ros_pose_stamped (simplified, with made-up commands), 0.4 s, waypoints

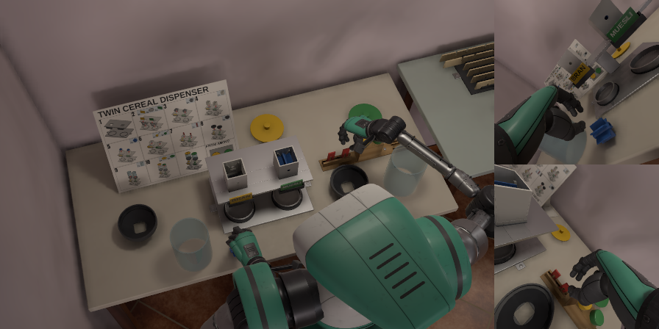R 542 -238 915, 3 6 -100, 93 38 5, 15, tips 15 32 124, 24 61 125, 7 62 125, -10 40 66, -21 39 59. L 342 174 859, 48 24 -84, -86 -2 -50, 16, tips 15 -32 125, 24 -62 126, 6 -62 126, -10 -40 66, -21 -39 60. Base. Camera -319 304 2464, 49 -12 -86, -27 -96 -2
right_pose: {position: {x: 0.5420, y: -0.2382, z: 0.9145}, orientation: {x: -0.558, y: -0.829, z: -0.032, w: 0.003}}
right_gripper: {position: 0.0148}
right_thumb: {thumb_x: 0.0151, thumb_y: 0.0318, thumb_z: 0.1242}
right_index: {index_x: 0.0239, index_y: 0.0613, index_z: 0.1251}
right_middle: {middle_x: 0.0067, middle_y: 0.0618, middle_z: 0.1248}
right_ring: {ring_x: -0.0096, ring_y: 0.0399, ring_z: 0.0663}
right_little: {little_x: -0.0213, little_y: 0.0394, little_z: 0.0595}
left_pose: {position: {x: 0.3415, y: 0.1737, z: 0.8591}, orientation: {x: -0.708, y: 0.647, z: -0.103, w: 0.262}}
left_gripper: {position: 0.0155}
left_thumb: {thumb_x: 0.0153, thumb_y: -0.0316, thumb_z: 0.1246}
left_index: {index_x: 0.0239, index_y: -0.0621, index_z: 0.1257}
left_middle: {middle_x: 0.0061, middle_y: -0.0621, middle_z: 0.1255}
left_ring: {ring_x: -0.0097, ring_y: -0.0400, ring_z: 0.0660}
left_little: {little_x: -0.0214, little_y: -0.0387, little_z: 0.0598}
base: {forward: 0.0000, left: 0.0000, turn_left: 0.000}

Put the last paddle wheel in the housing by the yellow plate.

right_pose: {position: {x: 0.5423, y: -0.2383, z: 0.9143}, orientation: {x: -0.558, y: -0.829, z: -0.032, w: 0.003}}
right_thumb: {thumb_x: 0.0153, thumb_y: 0.0318, thumb_z: 0.1242}
right_index: {index_x: 0.0239, index_y: 0.0606, index_z: 0.1253}
right_middle: {middle_x: 0.0067, middle_y: 0.0619, middle_z: 0.1248}
right_ring: {ring_x: -0.0096, ring_y: 0.0399, ring_z: 0.0664}
right_little: {little_x: -0.0210, little_y: 0.0393, little_z: 0.0590}
left_pose: {position: {x: 0.3414, y: 0.1747, z: 0.8058}, orientation: {x: -0.712, y: 0.644, z: -0.101, w: 0.260}}
left_gripper: {position: 0.0157}
left_thumb: {thumb_x: 0.0153, thumb_y: -0.0314, thumb_z: 0.1246}
left_index: {index_x: 0.0235, index_y: -0.0625, index_z: 0.1259}
left_middle: {middle_x: 0.0061, middle_y: -0.0622, middle_z: 0.1255}
left_ring: {ring_x: -0.0097, ring_y: -0.0400, ring_z: 0.0661}
left_little: {little_x: -0.0212, little_y: -0.0388, little_z: 0.0599}
